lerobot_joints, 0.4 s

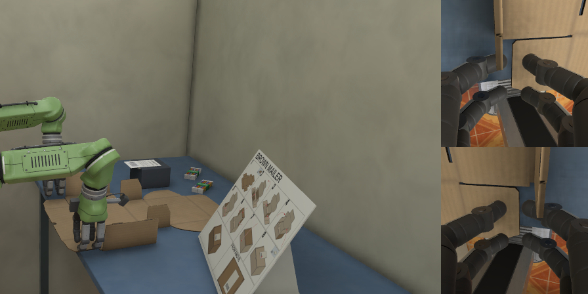R joints 11 -33 72 58 61 -125 125, 420 -190 29, -2 29 -96, -1 -96 -29, 13, tips 18 -15 147, 18 15 147, -18 15 147, -18 -14 147. L joints 11 -35 78 51 58 -121 122, 421 193 29, -2 -29 -96, 0 -96 29, 13, tips 18 14 147, 18 -15 147, -18 -15 147, -18 15 146. Torso joints 715. Base. Camera 90 -1362 603, 50 83 -25, 87 -49 9
{"right_j1.pos": 10.9, "right_j2.pos": -32.9, "right_j3.pos": 71.7, "right_j4.pos": 57.6, "right_j5.pos": 60.6, "right_j6.pos": -124.7, "right_j7.pos": 125.5, "right_grip.pos": 11, "right_thumb_x.pos": 18.4, "right_thumb_y.pos": -14.6, "right_thumb_z.pos": 147.0, "right_index_x.pos": 18.4, "right_index_y.pos": 14.8, "right_index_z.pos": 147.0, "right_middle_x.pos": -18.4, "right_middle_y.pos": 14.9, "right_middle_z.pos": 146.6, "right_ring_x.pos": -18.4, "right_ring_y.pos": -14.2, "right_ring_z.pos": 146.7, "left_j1.pos": 11.4, "left_j2.pos": -34.7, "left_j3.pos": 77.9, "left_j4.pos": 50.7, "left_j5.pos": 58.3, "left_j6.pos": -121.4, "left_j7.pos": 121.8, "left_grip.pos": 11, "left_thumb_x.pos": 18.4, "left_thumb_y.pos": 14.4, "left_thumb_z.pos": 146.5, "left_index_x.pos": 18.4, "left_index_y.pos": -14.9, "left_index_z.pos": 146.6, "left_middle_x.pos": -18.4, "left_middle_y.pos": -14.7, "left_middle_z.pos": 146.8, "left_ring_x.pos": -18.4, "left_ring_y.pos": 14.7, "left_ring_z.pos": 146.4, "t1.pos": 715.4, "forward.pos": 0.0, "left.pos": 0.0, "turn_left.pos": 0.0}

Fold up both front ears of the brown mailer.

{"right_j1.pos": 10.1, "right_j2.pos": -32.4, "right_j3.pos": 69.5, "right_j4.pos": 57.5, "right_j5.pos": 61.0, "right_j6.pos": -120.5, "right_j7.pos": 123.4, "right_grip.pos": 11, "right_thumb_x.pos": 18.4, "right_thumb_y.pos": -14.6, "right_thumb_z.pos": 147.0, "right_index_x.pos": 18.4, "right_index_y.pos": 15.3, "right_index_z.pos": 147.1, "right_middle_x.pos": -18.4, "right_middle_y.pos": 14.9, "right_middle_z.pos": 146.6, "right_ring_x.pos": -18.4, "right_ring_y.pos": -14.9, "right_ring_z.pos": 146.9, "left_j1.pos": 10.7, "left_j2.pos": -34.4, "left_j3.pos": 75.7, "left_j4.pos": 50.6, "left_j5.pos": 59.2, "left_j6.pos": -117.5, "left_j7.pos": 119.6, "left_grip.pos": 11, "left_thumb_x.pos": 18.4, "left_thumb_y.pos": 14.5, "left_thumb_z.pos": 146.9, "left_index_x.pos": 18.4, "left_index_y.pos": -15.5, "left_index_z.pos": 147.1, "left_middle_x.pos": -18.4, "left_middle_y.pos": -14.6, "left_middle_z.pos": 146.8, "left_ring_x.pos": -18.4, "left_ring_y.pos": 14.4, "left_ring_z.pos": 147.1, "t1.pos": 715.3, "forward.pos": -0.2, "left.pos": 0.2, "turn_left.pos": 0.0}
